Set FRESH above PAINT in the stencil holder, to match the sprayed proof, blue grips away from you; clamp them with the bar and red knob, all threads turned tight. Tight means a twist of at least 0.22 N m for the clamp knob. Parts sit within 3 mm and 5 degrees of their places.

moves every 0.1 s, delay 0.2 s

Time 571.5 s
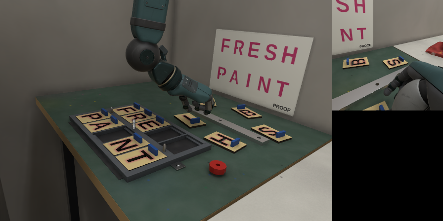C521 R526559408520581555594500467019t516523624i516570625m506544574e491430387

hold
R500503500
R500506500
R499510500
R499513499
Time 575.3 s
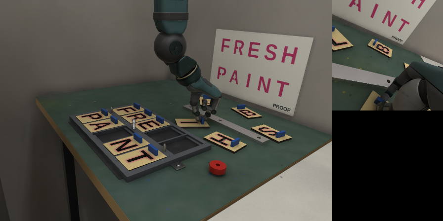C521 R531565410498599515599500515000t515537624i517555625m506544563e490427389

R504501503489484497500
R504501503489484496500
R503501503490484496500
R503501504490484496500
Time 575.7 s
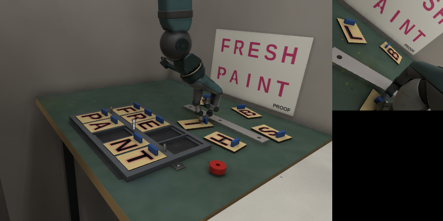C521 R532565411501600499593500538000t515537624i517555625m506545563e490426391

R503501504490484495500
R502501503492487495500
R501501501494490496500
R501497501
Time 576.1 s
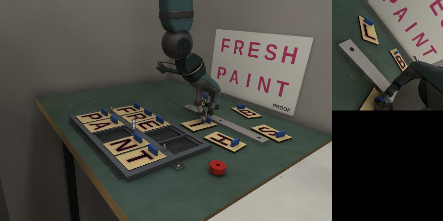C521 R534565412510598486582500557000t515537624i517555625m506545563e489427392

R501491500499498499500
R500484500
R500480500
R500485500
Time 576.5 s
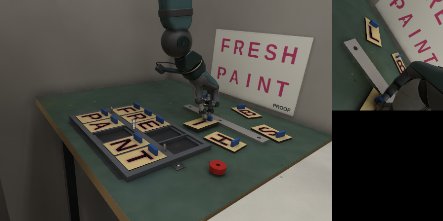C521 R534563412514597482578500563000t515537624i517555625m506545563e489426393

hold
hold
hold
hold
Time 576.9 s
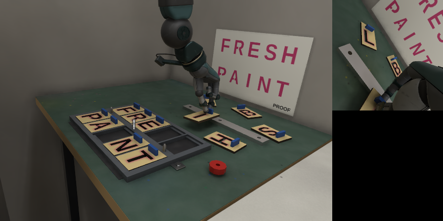C521 R534558412514597483578500563000t515537624i517555625m506545563e488420393

R495498498t502509497
R488496496
R478492492501501499500
R469490488
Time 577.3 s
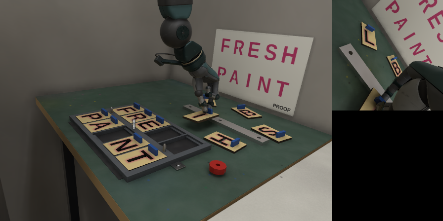C521 R533558411514597483578500563000t516537624i517555625m506545563e488420393

R460488484501501498500
R454487482501501498500
R451488481501501498500
R450490481501501499500
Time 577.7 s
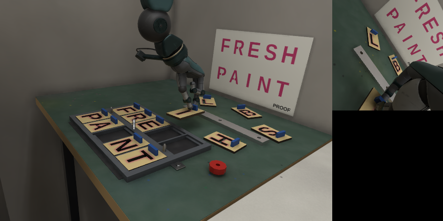C521 R520553406516597484579497562000t516537624i517555625m506545563e488415392

R450494481501502499500
R450498481502502498500
R449503481
R450507481501501498500
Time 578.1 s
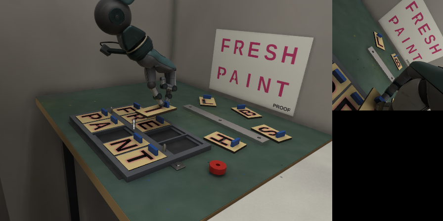C521 R500550397518597486580494560000t516537624i517555625m506545563e488413392

R458513484501501498500
R467517488
R480518493
R490515496
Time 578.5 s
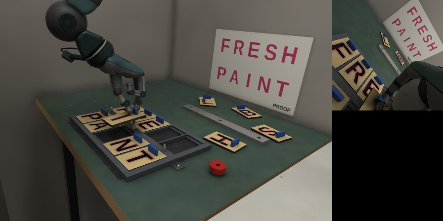C521 R481553390521597488580490559000t516537624i517555625m506545563e489424392

R497509498
hold
hold
hold
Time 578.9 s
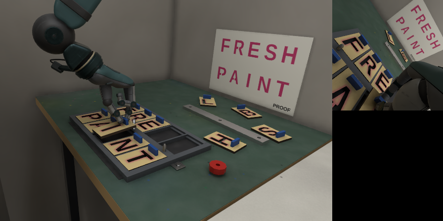C521 R477558388521597488580490559000t516537624i517555625m506545563e489434391

hold
hold
R501500501
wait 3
R499500499500499499500
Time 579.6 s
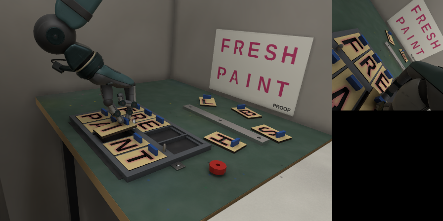C521 R478558388521597488580490559000t516537624i517555625m506545563e489433392

R499500499499499498500
R499502499
R500504500500499499500
R500506500
R500506500
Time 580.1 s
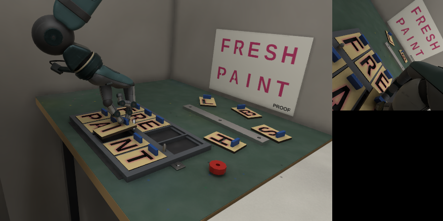C521 R478559388522597487580489560000t516537624i517555625m506545563e489435391

R499504499500500500500
R499503499
R499504500
R500506501
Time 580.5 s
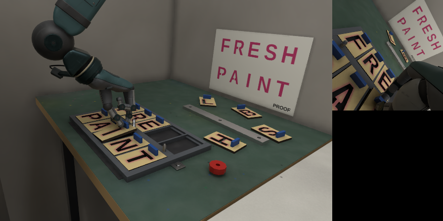C521 R477561388523596487579489560000t516537624i517555625m506545563e489437391

hold
R500502501
R500501500
R501502499
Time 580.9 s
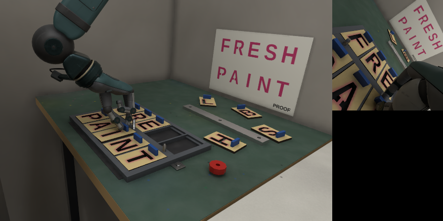C521 R477563388523597487579489560000t516538624i517555625m506545563e488439391

hold
Rt501506498i501494498
Rt500502499i500498499
Rt500499500i500501500
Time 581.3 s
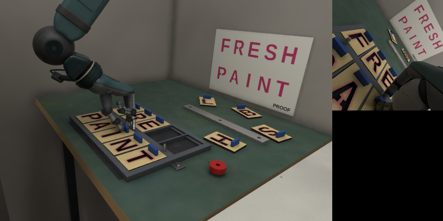C521 R478563388523597487579489560000t516538623i517555625m506545563e488439391

Rt500497500i500503500
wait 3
Ri499502500
hold
hold
Rt501499501i499503501
Rt501498501
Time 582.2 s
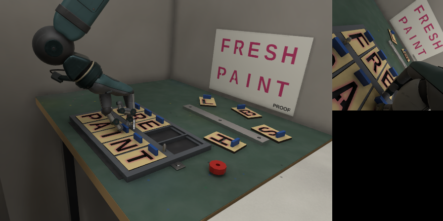C521 R477563388523596487579489560001t515535623i516557624m506545563e488439391

R501497500i499503501
R501493500i499503501
R501489500t500499500
R501488500t500495500i499508501m500500501
R504488500501501501500t499494500i499509500m500499505
R508488500502503501500t500494500i500506500m500499504
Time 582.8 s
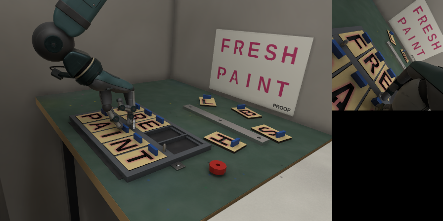C521 R478561388523596487579489560003t516534624i516559625m506545563e489437391

R517490500504506502500t500496500i500506500m500499507
R525493500505509503500t500498500m500500504
R534497500507512504500i500501500m500501504
R538501499508514504500i500499500m500500502
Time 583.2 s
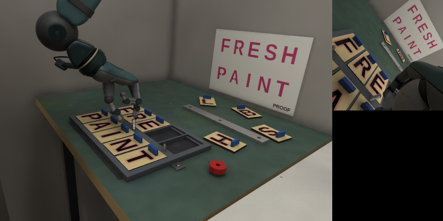C521 R481556388521597489582489556013t516527624i515567625m507544568e490430390

R541503498509515504500m500500502
R542503496509516504500m500500502
R542502494509516504500
R542502493509515503500m500500502
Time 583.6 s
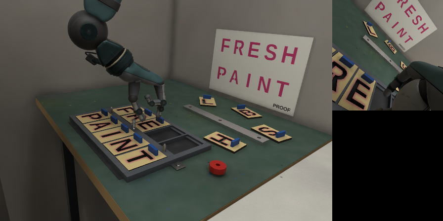C521 R496556389514599496592489538014t516526624i516568625m507544572e491423385

R541502491509515503500
R542502489509515503500
R542502488509516503500
R542502486509516502500
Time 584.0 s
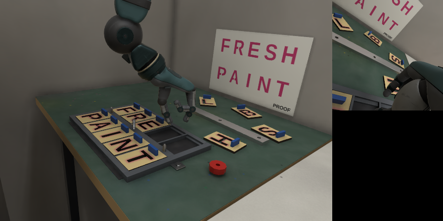C521 R513557388508599506598491516014t516526624i516568625m507544574e493420379

R542502484508515502500
R541502483508515502500
R537502484508514502500
R531502484506512501500
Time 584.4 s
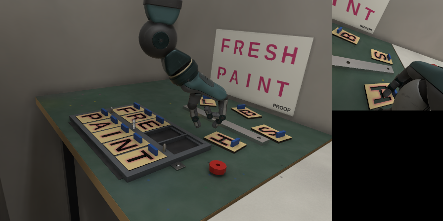C521 R530558384506598517600495492014t516526624i516568625m507544574e494420372

R523501487504508501500
R515500491503506500500
hold
R502500498
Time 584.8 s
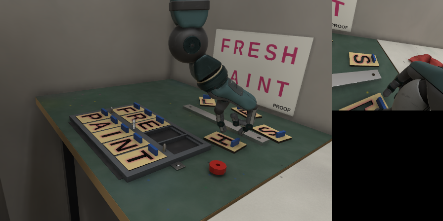C521 R544559379507597525597500475014t516526624i516568625m507544574e495423368

hold
hold
hold
hold
R500502500
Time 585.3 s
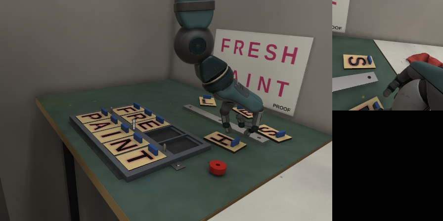C521 R546559378508596527596500473014t516526624i516568625m507544574e495423367

R500506500
R500511500
R499513500
R500511500
R499508500
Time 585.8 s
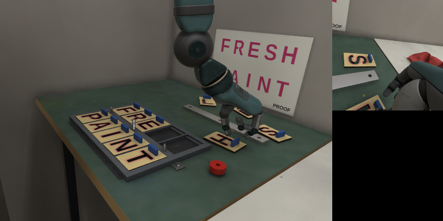C521 R546561378508596526596500473014t516526624i516568625m507544574e495426367

R500504500
hold
hold
Rt500504500i500496500
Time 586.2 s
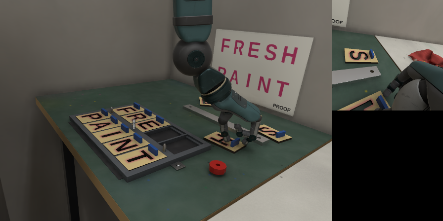C521 R546565378508596527596500473014t516526624i516568625m507544574e495429367

hold
Ri500496500
Rt500503500i500496500
Rt499503500i500496500
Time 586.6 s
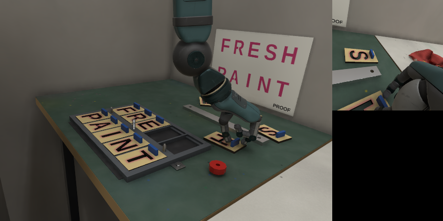C521 R546565378508596527596500473009t516530624i516564625m507544574e495429367

Rt499503500i500495500
Rt499503500i500495500
Rt500504500i500495500
Rt500504500i500495500
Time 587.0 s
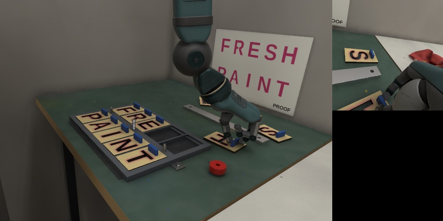C521 R546565378508596527596500473003t515533624i516559626m507544574e495429367

Rt501502499i501497499m500500499
Rt501505498i501493497m500500498
Rt501509497i502491496m500500497
R500500500499499501500m500500497
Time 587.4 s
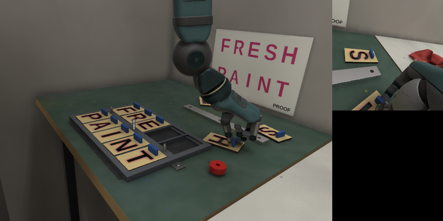C521 R546565378508596527596500473000t515535624i516555625m507544574e495429367

R502500501496495502500t500509497m500500497
R505499502492490502500m500500497
R506499503490486502500i501492497m500500497
R506499503489485502500t500507498m500500497
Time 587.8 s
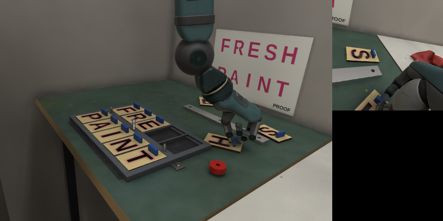C521 R546565378505597523597500477000t516537623i517555625m507544570e495429367

R506500504489484501500
R506500504489484501500m500500497
R505500504489484500500
R505500503489484500500m500500497
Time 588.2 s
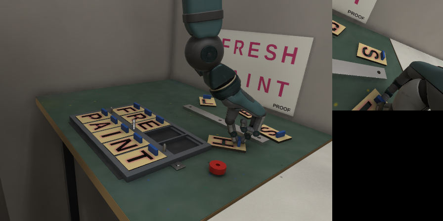C521 R548565379500600508600500499000t516536624i516555625m507544567e495428368

R505500503489484499500
R505500504489484498500
R505501504489485497500t500508498m500501499
R504501504489485497500
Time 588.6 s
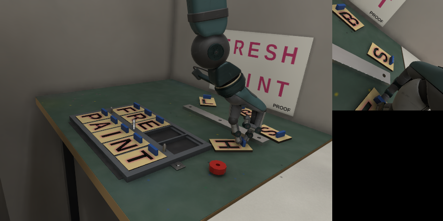C521 R551565379502600492598500522000t515536624i517554624m507544564e495429370

R503501503489485497500
R503501503489485496500
R503502503489485495500t501509497
R503502503489486494500
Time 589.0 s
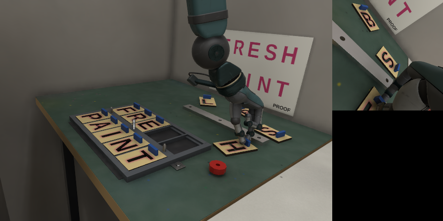C521 R553565380510597478590500543000t515536624i517554624m507545563e494430372

R503502502491488494500
R502501502493491496500
R501497501
R500491501499499499500
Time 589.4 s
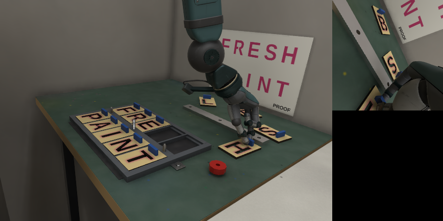C521 R554565381523592468581500559000t515537624i517554624m507545563e494431373

R500484500
R500480500
R500486500500500500500
R500494500
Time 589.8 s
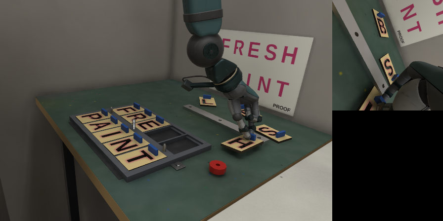C521 R554561381525591467579500561000t515537624i517554624m507545563e494428374

hold
hold
R494499500
R486498500501500499500
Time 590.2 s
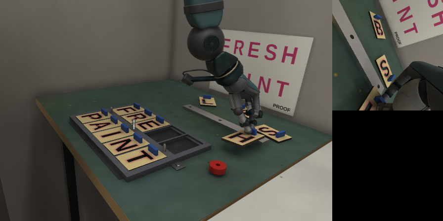C521 R554558381525591467579500561000t515537624i517554624m507545563e494425374

R473497500501500498500
R461496500502501497500
R451496500502501497500
R446498499502501497500
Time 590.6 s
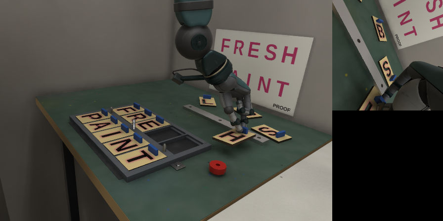C521 R547557381527591468579498561000t515537624i517554624m507545563e494423374

R448501498502501497500
R454504498502501497500
R466505499
R479505499501500499500
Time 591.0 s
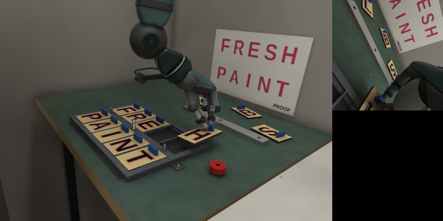C521 R526557380531591472580492560000t515537624i517554624m507545563e494421375

R491503500
Rt502509497i501493498
R500500500500500500500
hold
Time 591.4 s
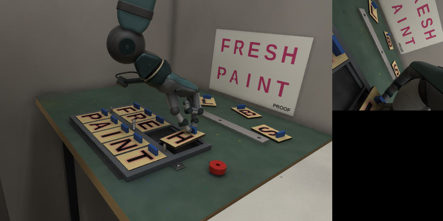C521 R518558379532591473580490559000t515537624i517554624m507545563e494425376

hold
R499499499499499498500
R498499498498498496500
R498502499
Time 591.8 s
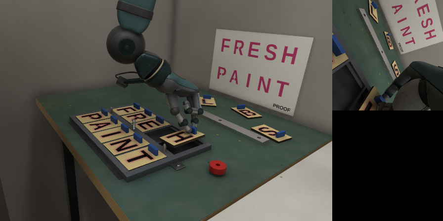C521 R518558379532591473580489559000t515537624i516554625m507545563e494425376

R500504500500499498500
R500506500500500499500
R499506500
R499504499
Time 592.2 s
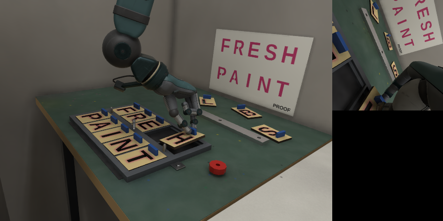C521 R518559379537589472578487561000t515537624i516554625m507545563e494427376

R499503500
R499504500
R500506501
R500505501
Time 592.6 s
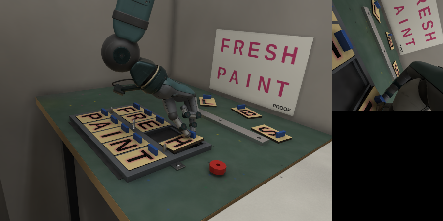C521 R518561379537589472578487561000t515537624i516554625m507545563e494429376

R500503502
R500502501
R501502499
R501502498
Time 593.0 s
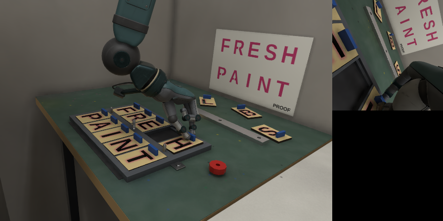C521 R518563379537589472578487561000t515537623i516555625m507545563e493431376

R501501499t502507498i501494498
Rt500502499i500498499
Rt500499500i500501500
Rt500496500i500503500
hold
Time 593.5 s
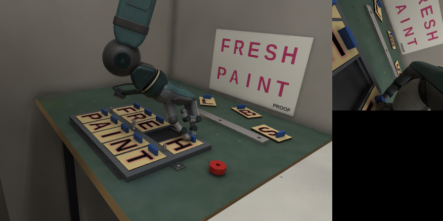C521 R518563379536589472578487561000t515537623i516555625m507545563e494431376

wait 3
Rt501498501
hold
Rt501497501
R500498500
R500495500
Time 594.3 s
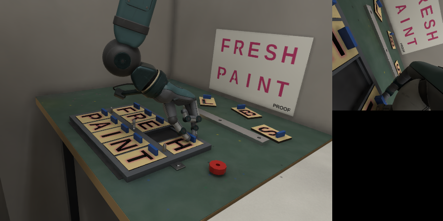C521 R518563379537589472578487561001t515535623i516558625m507545563e494431376

R500491500t500499500i499502500m500500501
R500488500t500499500i499504500m500498504
R504487501502502500500t500494500i499509500m500499503
R510487502505505500500m499499507
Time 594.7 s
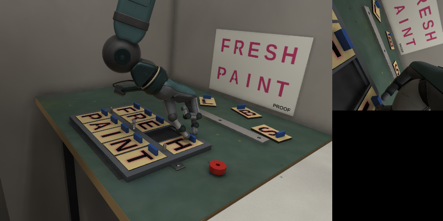C521 R518561379537589472578487561004t515532624i516559625m507545564e494430376

R522489504511510501500m499500505
R534491507518516502500m500500503
R546495509524521503500m500500502
R553500510528524503500m500500502
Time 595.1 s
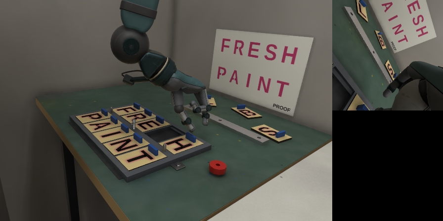C521 R524556380533592479584482551013t515527624i515567625m506543570e494424375

R557504509530526502500m500500502
R559505508531526502500m500500502
R560505507531526502500m500500502
R561505505531526502500
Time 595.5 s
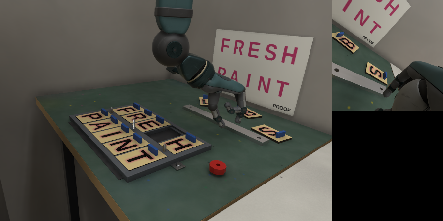C521 R545557386525597507596475510014t515526624i515568625m506543572e494425374

R557505503529524502500
R551505501526522501500
R539504500520517500500
R527503498514511500500
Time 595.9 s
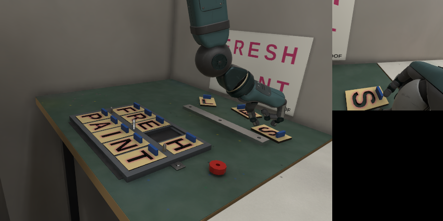C521 R570558391527588538593485467014t515526624i515568625m506543574e494435372

R514501498507506500500
R505500498503503500500
hold
hold
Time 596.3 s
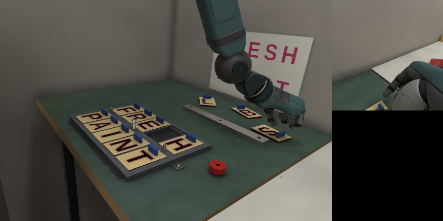C521 R580559392533581549588493452014t515526624i515568625m506543574e493444371

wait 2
R500503500
R500506500
R500511500
R499513500
